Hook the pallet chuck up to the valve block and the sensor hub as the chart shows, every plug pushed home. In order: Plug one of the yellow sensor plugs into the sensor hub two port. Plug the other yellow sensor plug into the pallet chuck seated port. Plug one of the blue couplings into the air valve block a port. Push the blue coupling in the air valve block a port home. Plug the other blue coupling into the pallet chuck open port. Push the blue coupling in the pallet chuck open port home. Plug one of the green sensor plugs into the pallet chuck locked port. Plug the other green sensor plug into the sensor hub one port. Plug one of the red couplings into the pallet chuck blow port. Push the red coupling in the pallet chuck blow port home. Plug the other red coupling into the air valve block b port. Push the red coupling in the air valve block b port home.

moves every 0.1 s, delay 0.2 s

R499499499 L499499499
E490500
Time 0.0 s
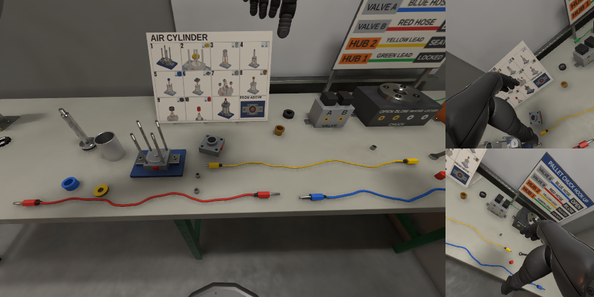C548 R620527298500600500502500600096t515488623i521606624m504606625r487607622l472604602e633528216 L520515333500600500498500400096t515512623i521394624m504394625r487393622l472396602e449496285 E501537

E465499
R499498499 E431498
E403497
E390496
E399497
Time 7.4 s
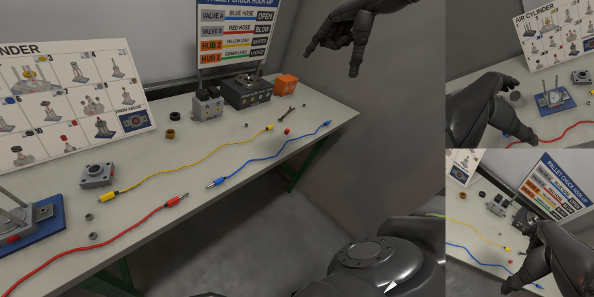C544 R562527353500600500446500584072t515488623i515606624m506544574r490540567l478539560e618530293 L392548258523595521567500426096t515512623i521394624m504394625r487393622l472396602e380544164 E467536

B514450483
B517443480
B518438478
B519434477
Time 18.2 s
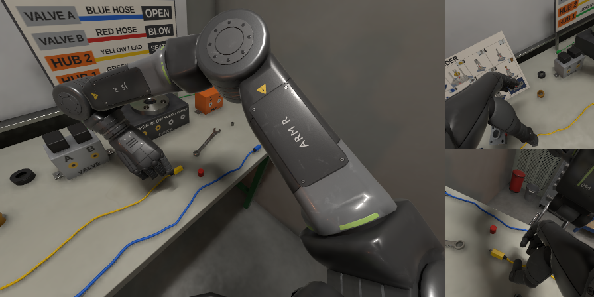C545 R470594325521595523574500433010t517528605i518563606m507544573r490541565l479539558e508521317 L392548258523595521567500426096t515512623i521394624m504394625r487393622l472396602e380544164 E467536

hold
hold
R508509507500501500500
R514518514500502500500e511517514
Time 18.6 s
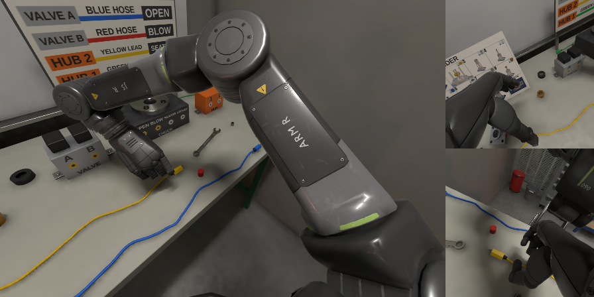C545 R470594325521595523574500433017t517524606i517569608m506543574r490540566l479539559e508521317 L392548258523595521567500426096t515512623i521394624m504394625r487393622l472396602e380544164 E467536

R517525518500503500500e513525519
R515524515500503500500
R510520510
R506516504
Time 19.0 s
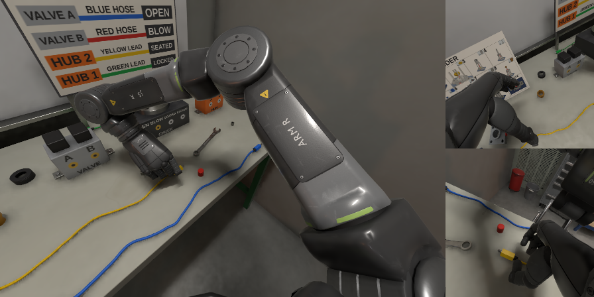C545 R474600330522595522572499431017t517524606i517569608m506543574r490540566l479539559e511526321 L392548258523595521567500426096t515512623i521394624m504394625r487393622l472396602e380544165 E467536

R502514501
R502514500
R501509500
R501504500500500501500
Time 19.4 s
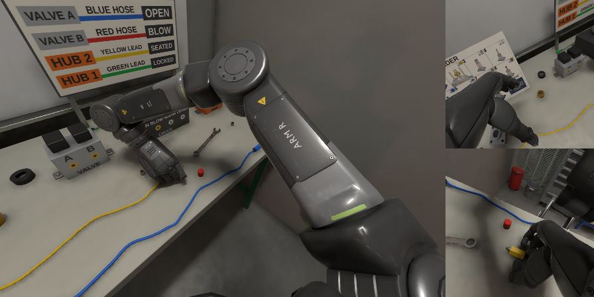C545 R476607332522595522572500430017t517524606i517569608m506543574r490540566l479539559e513531324 L392548257523595521567500426096t515512623i521394624m504394625r487393622l472396602e380544164 E467536

hold
R501499499
hold
R501500499
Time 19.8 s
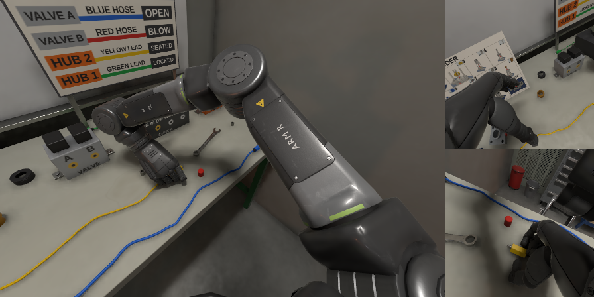C545 R476609332521595522572500430017t517524606i517569608m506543574r490540566l479539559e512532324 L392548258523595521567500426096t515512623i521394624m504394625r487393622l472396602e380544164 E467536

R502502500
Rt500500501
R502502500
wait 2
Rt500505500i500496500
hold
Ri500495500
Ri501496501
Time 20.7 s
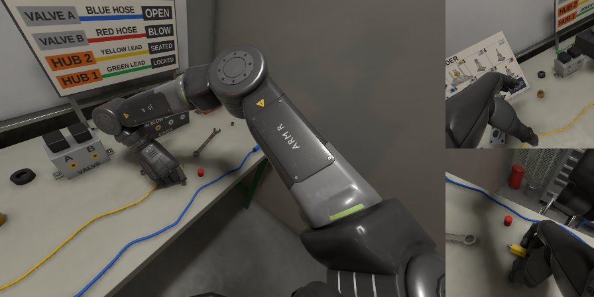C545 R475609332521595522572501430014t518526606i517567607m506543574r490540566l479539559e512532324 L392548258523595521567500426096t515512623i521394624m504394625r487393622l472396602e380544165 E467536

Ri501496501
Rt500502501i501496501
Rt500503500i500495500
R501502500t500504500i500495500
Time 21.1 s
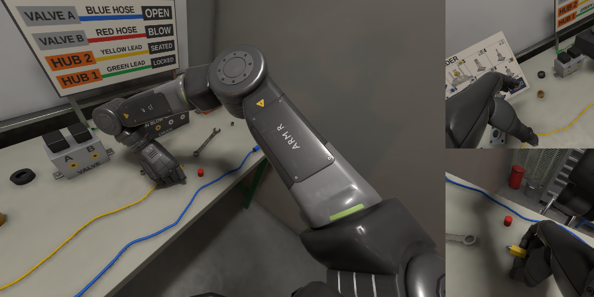C545 R476609332521595522572500430008t518529606i518562608m507543574r490540566l479539559e512533324 L392548258523595521567500426096t515512623i521394624m504394625r487393622l472396602e380544165 E467536

Rt500502499i500497498r500500499
Rt500508496i501492495m500500498r500500497l500500498
Rt501514493i502488492m500500497l501500497
Rt501514493i503487493m500500497r500500497
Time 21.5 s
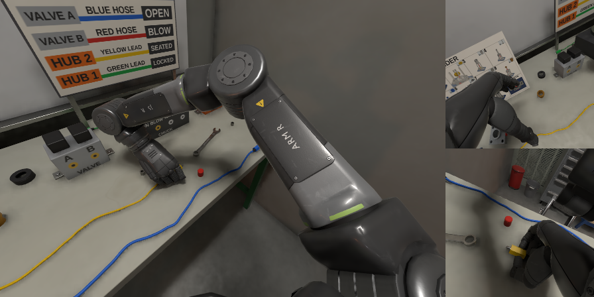C545 R475609332521595522572500430005t518531606i518559607m507543574r490540566l479539559e512533324 L392548258523595521567500426096t515512623i521394624m504394625r487393622l472396602e380544165 E467536

Rt501515494i503486494m500500497r500500497l501501497
Rm500500497r500500497
Rt501514493m500500497r500500497l500500498
Ri503486493m500500497r500500497l500500498
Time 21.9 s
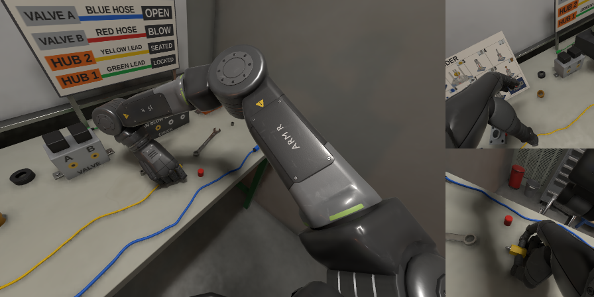C545 R475609332521595522572500430003t518533605i519558606m507544570r490540562l479540555e512533324 L392548258523595521567500426096t515512623i521394624m504394625r487393622l472396602e380544165 E467536

hold
R502500500m500500497r500501498l500501498
R502490500
R503479501
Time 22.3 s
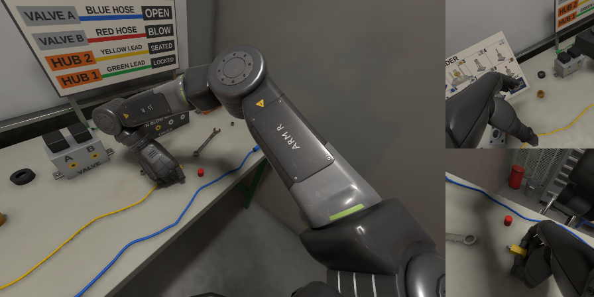C545 R475609332521595522572500430002t518533606i518558607m507544566r491540558l479540553e512533324 L392548258523595521567500426096t515512623i521394624m504394625r487393622l472396602e380544165 E467536

R505472505501497500500t501513493i502488494m500501498r499501499l500501499
R508474511501492500500t501508495i502492496r499501498
R512482519501486499500t500505497i501494498l500501499
R515488526502482499500r500501499
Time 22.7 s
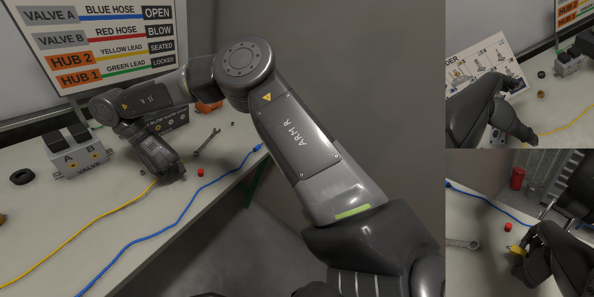C545 R476602333521595523573501432003t518533606i518558607m507544563r490541557l478541551e514529324 L392548257523595521567500426096t515512623i521394624m504394625r487393622l472396602e380544164 E467536

R517493529503480499500i501493497r500502499
R517494530503479500500
R518496530503479499500t501507496i502491496r500501500
R518495531503478499500t500506496i501493497
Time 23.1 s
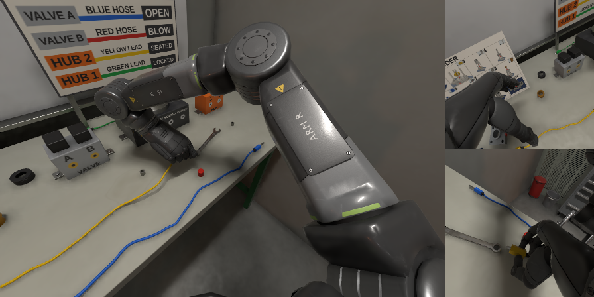C545 R481598343515594530587501451004t518533606i518559608m507545563r490543555l478542551e518525324 L392548258523595521567500426096t515512623i521394624m504394625r487393622l472396602e380544164 E467536

R518495531503479499500t501506496e520489502
R519495531502479500500e522488502
R518495530502479500500t501507496
R519496530503479500500t500506496
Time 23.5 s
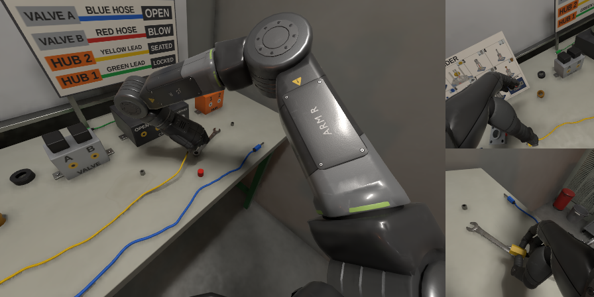C545 R487597355507593536597502478004t518533606i518559608m507545563r490543556l478542551e525522326 L392548258523595521567500426096t515512623i521394624m504394625r487393622l472396602e380545164 E467536

R518495531503479500500e531500507
R519495531503479499500t500507496e534506509
R519496531503479499500t500506497e539509509
R520496530503479500500e541513509
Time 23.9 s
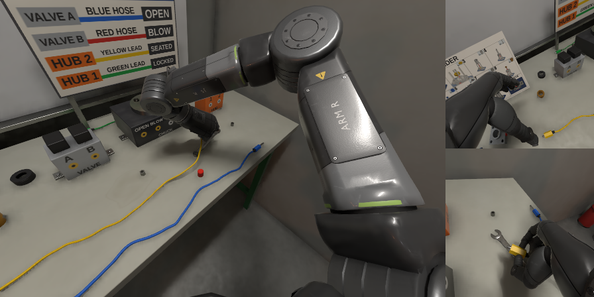C545 R494595367496592539600502506004t518533606i518559608m507545563r490543556l478542551e535519327 L392548258523595521567500426096t515512623i521394624m504394625r487393622l472396602e380544164 E467536

R521497531502479500500t500507496e544519509
R523498533501480499500t501509495i502491496e545522507
R527499537499480498500t501510494i502489495e545523504
R531500541497480497500t501512493i502488494e544521501
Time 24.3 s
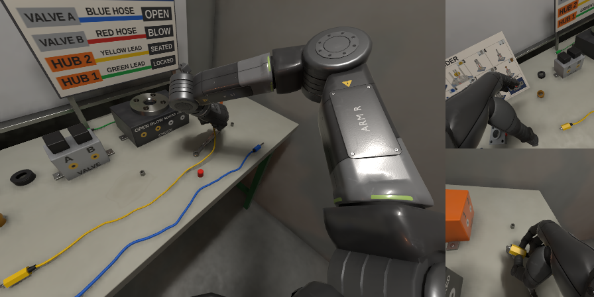C544 R500594380486591539594500534004t518533606i518559608m507545563r490543556l478542551e551524331 L392549258523595521567500426096t515512623i521394624m504394625r487393622l472396602e380545164 E467536

R534500544496479497500t501514492i502487493
R534501543495479497500t502515491i503486492
R531504541495480497500
R525507540496481497500
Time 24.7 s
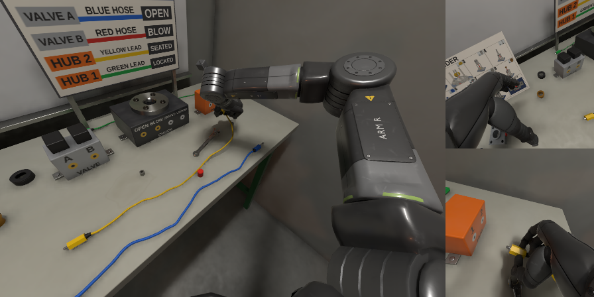C545 R512594395480593530582499558003t517533606i518558607m507545563r490543556l478542551e567531331 L392548258523595521567500426096t515512623i521394624m504394625r487393622l472396602e380544164 E467536

R511514533498488498500
R499518525
R493514512500499500500
hold
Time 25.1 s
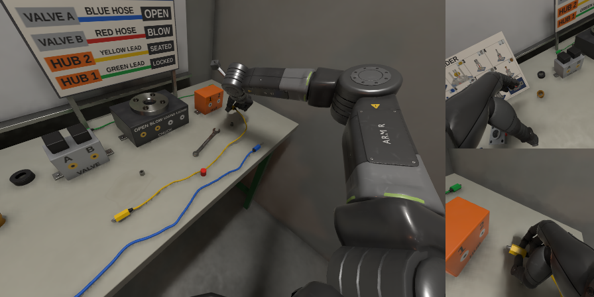C545 R519599409478595521568500573003t518534606i518558607m507545563r490543556l478542551e573535331 L392548258523595521567500426096t515512623i521394624m504394625r487393622l472396602e379544164 E467536

R499499500t501512493i503488493
Rt500508495i501492496
Rt500505497i499494498
hold
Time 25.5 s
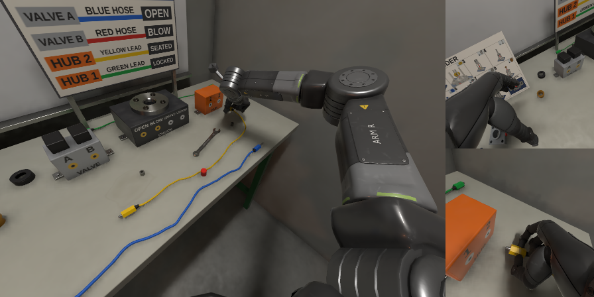C545 R518601411478595521568500574003t517534606i523558607m507545563r490543556l478542551e570537332 L392548258523595521567500426096t515512623i521394624m504394625r487393622l472396602e380544164 E467536

R500499499i500493497
hold
R497498503500501501500t501507496i501491496
R492498511500504501500
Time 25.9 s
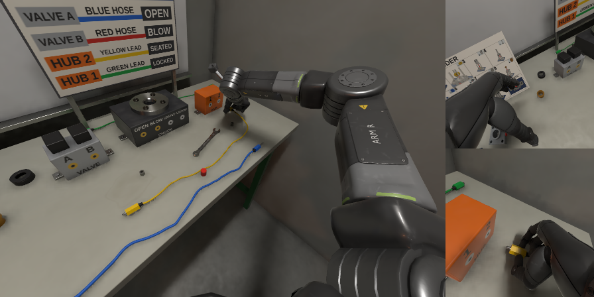C545 R518601411478595521568500574003t517534606i518559608m507545563r490543556l478542551e570537332 L392548258523595521567500426096t515512623i521394624m504394625r487393622l472396602e380544164 E467536

R486498517500507501500
R484498519501508500500
R486499515501506500500
R490498511
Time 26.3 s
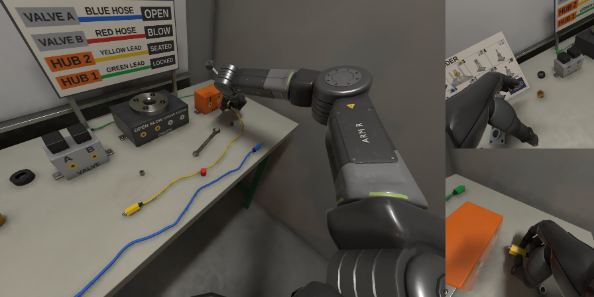C545 R514601416478595522572501569003t518533606i518559608m507545563r490543556l478542551e564538333 L392548258523595521567500426096t515512623i521394624m504394625r487393622l472396602e380544164 E467536

R493498506500502500500
R495497503501502500500
R495498502501503500500t502508495i502490495
R495499502500503500500t502510494i502488494
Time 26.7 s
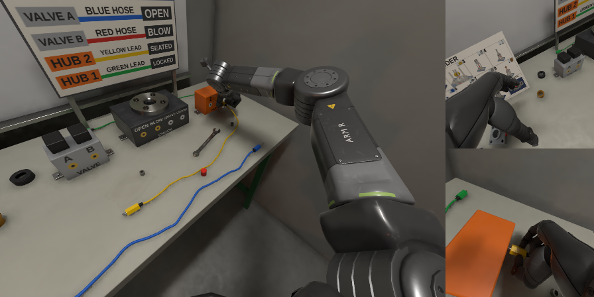C545 R510601420479595523575500566003t517534606i518559608m507545563r490543556l478542551e555540335 L392548257523595521567500426096t515512623i521394624m504394625r487393622l472396602e380544164 E467536

R494499502500503500500t503512493i503487492
R494498502500503500500t503514492i503485491
R493497502t503515491i502484490
R490497502500502501500t504517490i501482489
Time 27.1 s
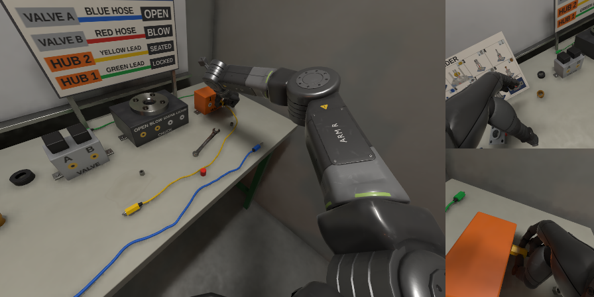C545 R509601421481595525578500562002t516534605i521559607m507545563r490543556l478542551e551541335 L392548258523595521567500426096t515512623i521394624m504394625r487393622l472396602e380544164 E467536

R490497503t505516491
R489498504
R490498504
hold
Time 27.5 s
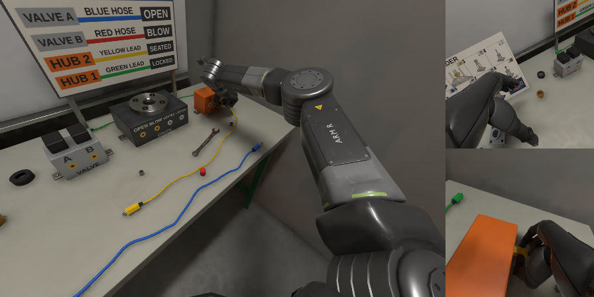C545 R508601422481595525580501560002t515535605i518559607m507545563r490543556l478542551e548541336 L392548258523595521567500426096t515512623i521394624m504394625r487393622l472396602e379544165 E467536

R492497501501499500500
hold
hold
R493497501500499500500t504512494i503486492
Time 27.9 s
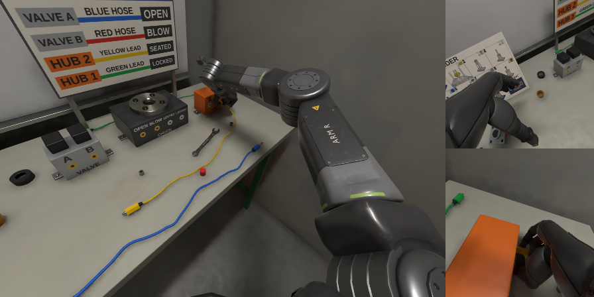C545 R507601422481595525581500559002t515535605i518559607m507545563r490543556l478542551e547542336 L392548258523595521567500426096t515512623i521394624m504394625r487393622l472396602e379545165 E467536

R494497501t501504498i501495498
R495498501t500499500i500499500
R497498500t501498500i500500499
R499499499t501497501i500500499
R501498497t500497501i500500499
R503494497t500494500i499504499m500500502r500499501l500499501
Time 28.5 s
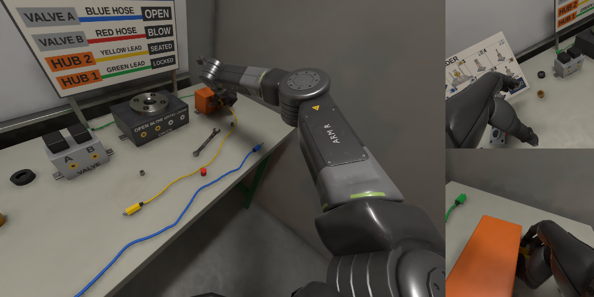C545 R507601422481595525580500560004t514534605i518562608m507545563r490543556l478542551e547542335 L392548258523595521567500426096t515512623i521394624m504394625r487393622l472396602e380544164 E467536

R504489496t501492502i499508499m500499506r500499502
R506483495t502494501i499508499m500498507r500498506l501498505
R508477493i500503500m500499507r500499504l500499503
R516472487m500500505r500499506l501499505
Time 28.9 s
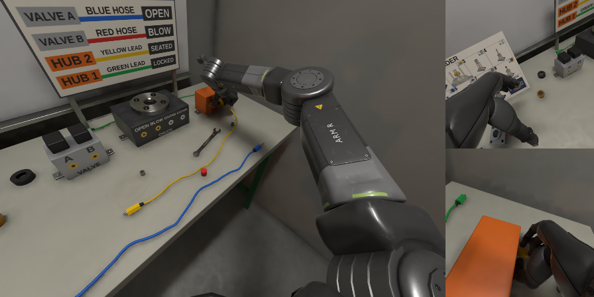C545 R508600422481595525580500560013t515528606i517567607m507544565r490542557l478541551e549541335 L392548257523595521567500426096t515512623i521394624m504394625r487393622l472396602e380544164 E467536

R523469481m500501504r500499505l500499504
R526470479t501500500r500499503l501499504e535478492
R523474481r500500502l500500502
R514484488
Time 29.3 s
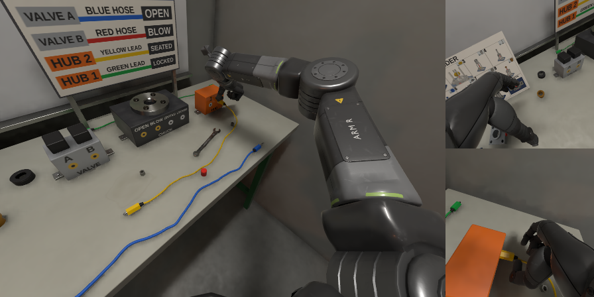C545 R513590417481595526580500560017t516525606i517570607m507543573r490541564l479539557e558535333 L392548257523595521567500426096t515512623i521394624m504394625r487393622l472396602e380544164 E467536

hold
hold
hold
hold
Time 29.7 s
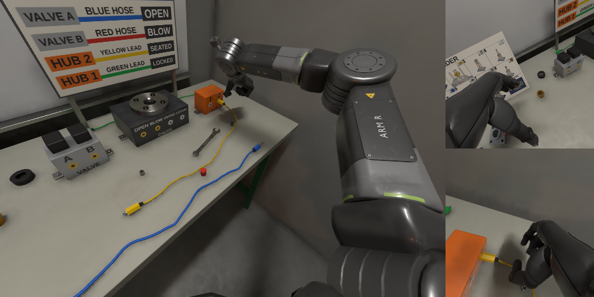C545 R519583413481595526580500560017t517525606i517570607m507544574r490540566l478539559e566530331 L392548258523595521567500426096t515512623i521394624m504394625r487393622l472396602e380544164 E467536

hold
hold
R500498499
R500498499
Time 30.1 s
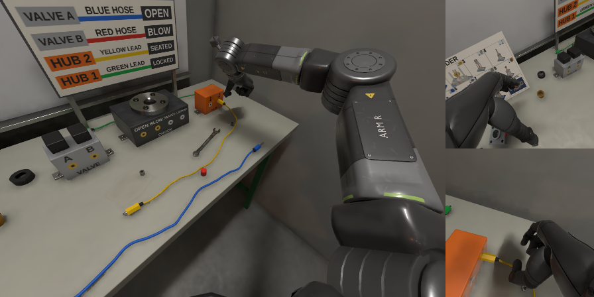C545 R519583412481595525580500560017t517525606i517570607m507544574r490540566l478539559e566530331 L392548258523595521567500426096t515512623i521394624m504394625r487393622l472396602e380544164 E467536

hold
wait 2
R493500483500493500500
R484502467500486500500
R478503455500481500500
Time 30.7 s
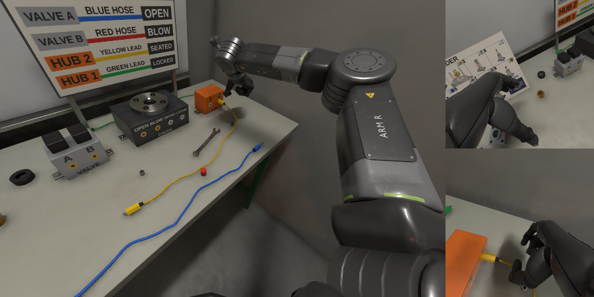C545 R519583412481595525580500560017t517525606i517570607m507544574r490541566l478539559e566530331 L392548258523595521567500426096t515512623i521394624m504394625r487393622l472396602e380544164 E467536

R477504454500480500500
R476504454500479500500
R476504454499479500500
R476504454499479500500
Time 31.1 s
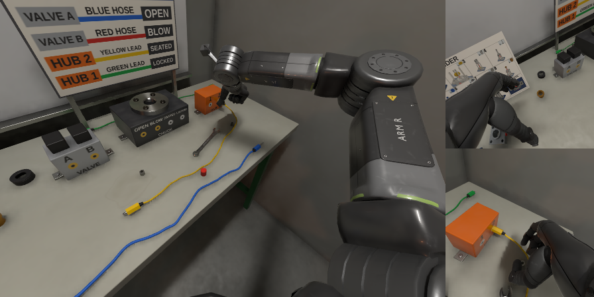C545 R510585396476595520563500578017t517525606i517570607m507544574r490541566l478539559e574529329 L392548257523595521567500426096t515512623i521394624m504394625r487393622l472396602e380544164 E467536

R476505454499480500500e508498496
R476504454500480500500
R476504454500479500500
R476504454500479500500
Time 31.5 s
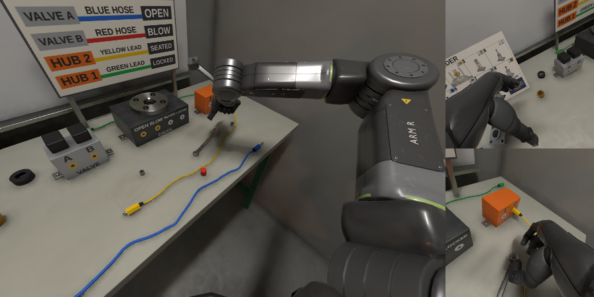C545 R500586378472595513540500592017t517525606i517570607m507544574r490541566l478539559e579529327 L392548258523595521567500426096t515512623i521394624m504394625r487393622l472396602e380544164 E467536

R476504454499479500500
R476504454499480501500e497497500
R476504454499479501500
R476504454500479500500
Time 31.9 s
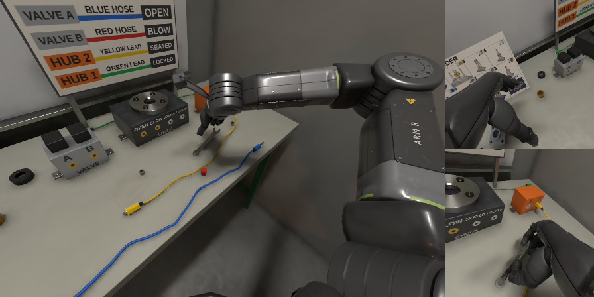C545 R491588360470595505513499599017t517525606i517570607m507544574r490541566l478539559e580529326 L392548257523595521567500426096t515512623i521394624m504394625r487393622l472396602e380544164 E467536

R476504454500479500500
R476504453500480500500
R475504454499480500500e482494504
R475504454499479500500
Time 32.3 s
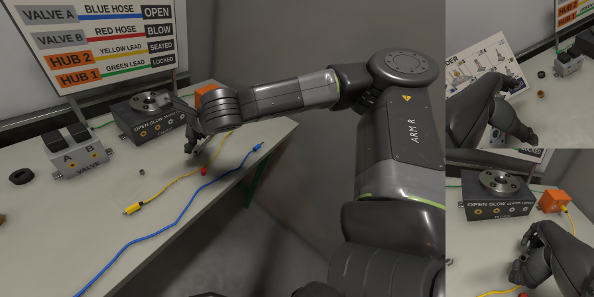C545 R481590342470595496486499599017t517525606i517570607m507544574r490541566l478539559e578527327 L392548257523595521567500426096t515512623i521394624m504394625r487393622l472396602e380544164 E467536

R476504454500479500500
R476504453500479501500
R476504455500480501500
R476504456499480500500e471496504
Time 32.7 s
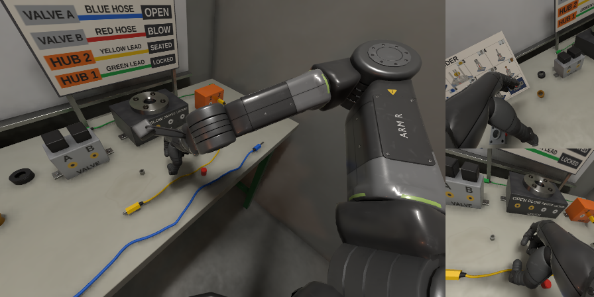C545 R472592324472595488459500591017t517525606i517570607m507544574r490541566l478539559e570526329 L392548257523595521567500426096t515512623i521394624m504394625r487393622l472396602e380544164 E467536

R478503460499482500500e470495502
R487501474499488500500
R496501489
hold
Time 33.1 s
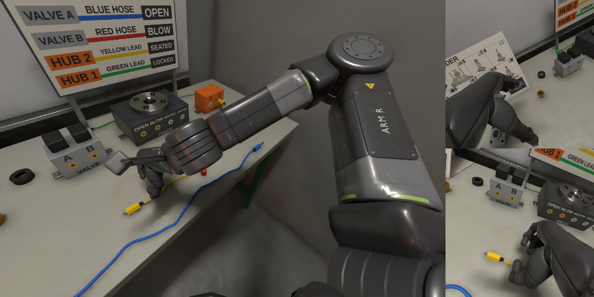C545 R463594308476595481438500578017t517525606i517570607m507544574r490541566l478539559e559525331 L392548258523595521567500426096t515512623i521394624m504394625r487393622l472396602e380544164 E467536

R502499500
hold
hold
hold
